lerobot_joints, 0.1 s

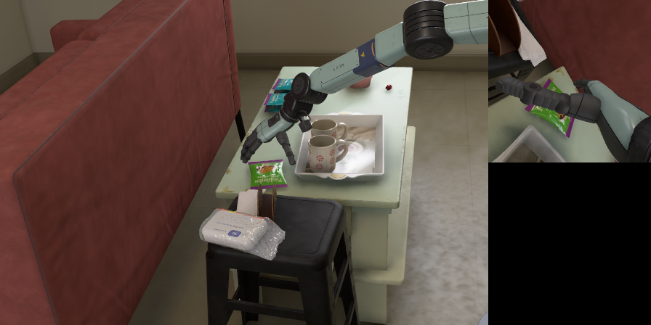R joints 0 98 -42 34 -95 -27 106, 797 -145 518, 4 -25 -97, 95 29 -4, 96, tips 120 4 50, 24 126 113, 4 132 119, -15 128 112, -33 115 94. Camera 390 1440 1409, 26 -84 -48, -96 -25 -9
{"j1.pos": -0.2, "j2.pos": 98.0, "j3.pos": -42.1, "j4.pos": 34.4, "j5.pos": -95.2, "j6.pos": -27.3, "j7.pos": 105.8, "grip.pos": 100, "thumb_x.pos": 120.1, "thumb_y.pos": 4.1, "thumb_z.pos": 50.3, "index_x.pos": 23.8, "index_y.pos": 126.4, "index_z.pos": 113.1, "middle_x.pos": 3.9, "middle_y.pos": 131.8, "middle_z.pos": 118.5, "ring_x.pos": -14.7, "ring_y.pos": 127.9, "ring_z.pos": 112.3, "little_x.pos": -33.4, "little_y.pos": 114.7, "little_z.pos": 94.5}

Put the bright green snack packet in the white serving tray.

{"j1.pos": -1.9, "j2.pos": 99.3, "j3.pos": -44.9, "j4.pos": 32.2, "j5.pos": -96.4, "j6.pos": -21.8, "j7.pos": 107.5, "grip.pos": 100, "thumb_x.pos": 120.7, "thumb_y.pos": 4.1, "thumb_z.pos": 50.6, "index_x.pos": 23.8, "index_y.pos": 126.4, "index_z.pos": 113.1, "middle_x.pos": 3.9, "middle_y.pos": 131.6, "middle_z.pos": 118.6, "ring_x.pos": -14.7, "ring_y.pos": 127.9, "ring_z.pos": 112.3, "little_x.pos": -33.4, "little_y.pos": 115.1, "little_z.pos": 94.7}
